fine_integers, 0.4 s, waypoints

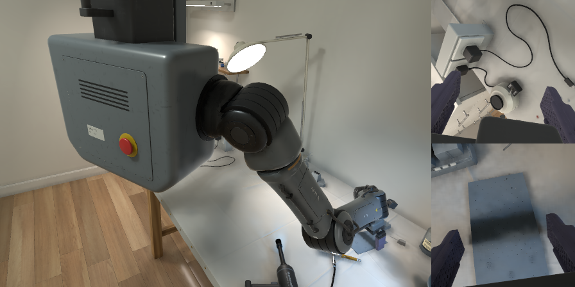R 553 -540 774, 29 -24 -93, -64 -77 0, 94. L 609 233 994, 63 0 -77, -77 1 -63, 94. Base. Camera -397 -425 1496, 77 45 -44, 53 -85 5
55278,-54010,77431,27877,-10007,5381,9400,60897,23325,99438,-18137,18345,-6447,9400,0,0,0

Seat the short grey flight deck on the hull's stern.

55370,-54031,76706,27832,-10124,5476,9400,60891,23316,99436,-18209,18419,-6325,9400,15,37,1
